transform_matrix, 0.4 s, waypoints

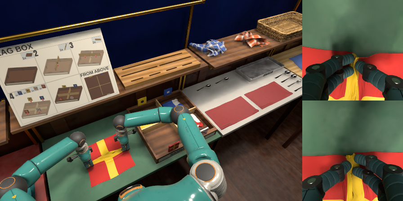R 509 -97 798, 0 1 -100, -100 -2 0, 2, tips 0 -10 146, 12 10 147, -12 6 148. L 506 109 798, -2 -1 -100, 100 1 -2, 1, tips 0 13 146, 12 -5 147, -12 -4 147. Base. Camera -77 63 1795, 61 -35 -71, -48 -88 2
right matrix: 0.016 -1.000 -0.001 0.509 -1.000 -0.016 0.011 -0.097 -0.011 0.001 -1.000 0.798; gripper: 0.002; thumb: 0.000 -0.010 0.146; index: 0.012 0.010 0.147; middle: -0.012 0.006 0.148
left matrix: -0.013 1.000 -0.021 0.506 1.000 0.013 -0.008 0.109 -0.008 -0.021 -1.000 0.798; gripper: 0.001; thumb: 0.000 0.013 0.146; index: 0.012 -0.005 0.147; middle: -0.012 -0.004 0.147
base: 0.000 0.000 0.000

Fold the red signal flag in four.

right matrix: 0.016 -1.000 -0.006 0.508 -1.000 -0.016 0.009 -0.098 -0.009 0.006 -1.000 0.795; gripper: 0.000; thumb: 0.000 -0.012 0.145; index: 0.012 0.002 0.147; middle: -0.012 0.001 0.147
left matrix: -0.014 1.000 -0.024 0.506 1.000 0.014 -0.006 0.110 -0.006 -0.024 -1.000 0.794; gripper: 0.000; thumb: 0.000 0.006 0.144; index: 0.012 0.001 0.145; middle: -0.012 0.003 0.145
